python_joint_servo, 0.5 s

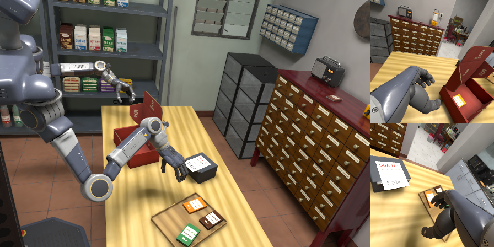R joints 49 45 -62 94 8 -98 63, 533 -331 941, -1 0 -100, 66 -75 -1, 66, tips 15 6 124, 21 87 126, 4 87 125, -12 87 121, -27 89 109. L joints 71 63 -83 80 112 -55 1, 536 235 999, -10 -76 -64, -99 13 0, 45, tips 15 -17 124, 21 -76 125, 4 -77 125, -13 -77 122, -27 -79 109. Torso joints 621. Base. Camera 23 -1070 1727, 50 70 -51, 85 -50 15
right.servo_j([0.861, 0.787, -1.088, 1.643, 0.135, -1.704, 1.094])
right.gripper.move(0.066)
right.move_thumb(0.015, 0.006, 0.124)
right.move_index(0.021, 0.087, 0.126)
right.move_middle(0.004, 0.087, 0.125)
right.move_ring(-0.012, 0.087, 0.121)
right.move_little(-0.027, 0.089, 0.109)
left.servo_j([1.242, 1.105, -1.450, 1.396, 1.956, -0.951, 0.012])
left.gripper.move(0.045)
left.move_thumb(0.015, -0.017, 0.124)
left.move_index(0.021, -0.076, 0.125)
left.move_middle(0.004, -0.077, 0.125)
left.move_ring(-0.013, -0.077, 0.122)
left.move_little(-0.027, -0.079, 0.109)
torso.move(0.621)
base.move(0.000, 0.000, 0.000)

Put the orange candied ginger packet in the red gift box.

right.servo_j([0.726, 0.911, -0.970, 1.319, 0.095, -1.744, 1.332])
right.gripper.move(0.067)
right.move_thumb(0.015, 0.007, 0.124)
right.move_index(0.021, 0.088, 0.126)
right.move_middle(0.004, 0.088, 0.125)
left.servo_j([1.242, 1.104, -1.451, 1.396, 1.956, -0.952, 0.011])
